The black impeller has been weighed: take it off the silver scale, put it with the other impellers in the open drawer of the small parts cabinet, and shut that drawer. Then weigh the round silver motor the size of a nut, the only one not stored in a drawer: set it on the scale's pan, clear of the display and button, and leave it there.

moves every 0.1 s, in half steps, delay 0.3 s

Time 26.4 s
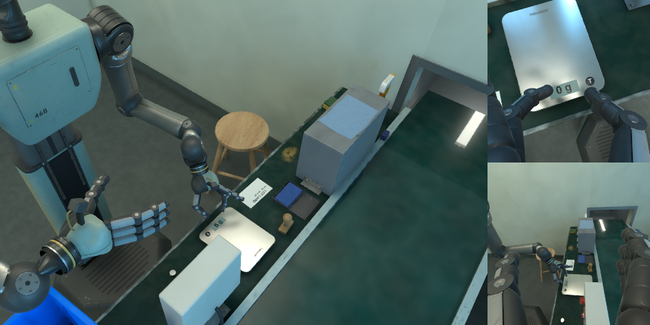C549 R451655369552515584585499448126t500425645i523574647m500574647r477574647e343666339 L479785447528584454413502451040t500530645i523400632m500472646r477400631e403743535

L434504418506510506500e537504464
L440512420507510504500e548502463
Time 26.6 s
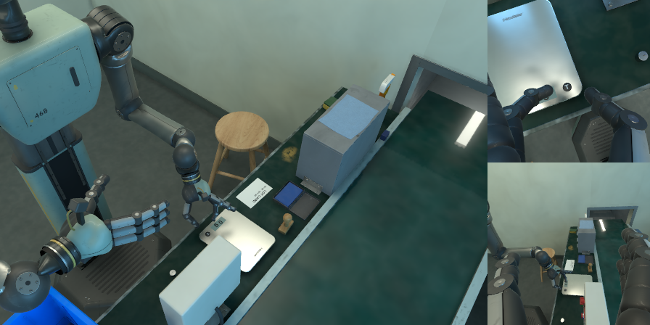C549 R451655370552515584585499448126t500425645i523574647m500574647r477574647e343666339 L474785440525585454411502454040t500530645i523400632m500472646r477400631e404743531

L449522425505508504500e548500461
L455534431503506503500e546498460
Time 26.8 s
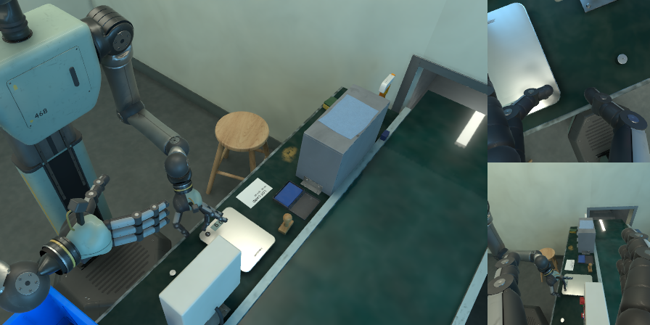C549 R451655369552515584585499448126t500425645i523574647m500574647r477574647e343666339 L465785428520588457409500459040t500530645i523400632m500472646r477400631e406744527

L465540438501504503500e543496463
L476536457
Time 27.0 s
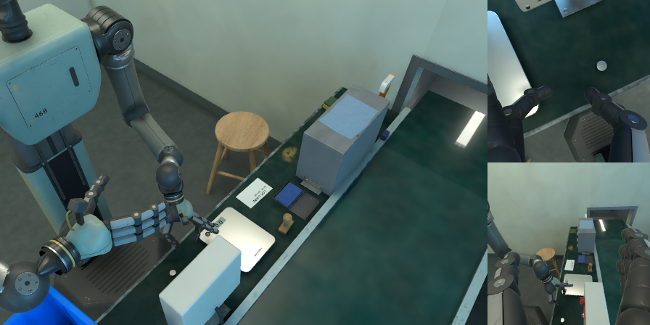C549 R450655369552515584585499448126t500425645i523574647m500574647r477574647e343666339 L458786419517589458407500462040t500530645i523400632m500472646r477400631e411744524

L486526472
L493512489
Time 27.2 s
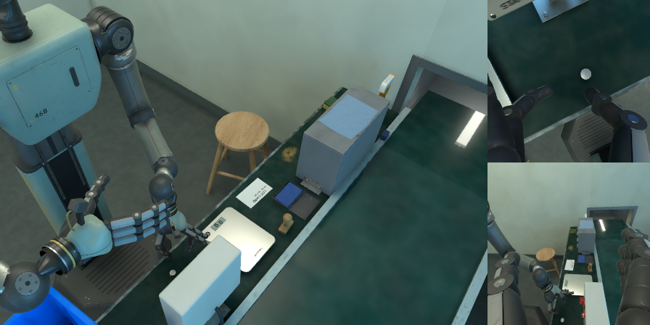C549 R451655369552515584585499448126t500425645i523574647m500574647r477574647e343666339 L453790411515590460407500464040t500530645i523400632m500472646r477400631e417744520

L498502499
hold
